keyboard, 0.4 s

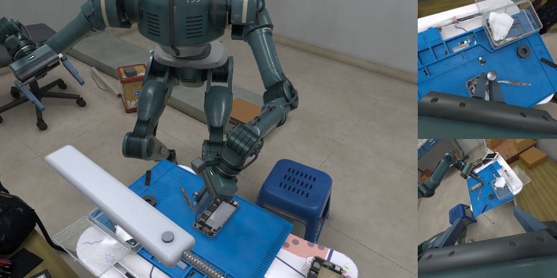R -378 440 753, 67 60 -43, -67 24 -70, 110. L -15 632 540, -47 87 -15, -30 0 95, 9. Camera 1196, 1 61 79, 100 -2 0

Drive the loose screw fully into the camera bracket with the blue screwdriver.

L> d1 s2 e17 x9
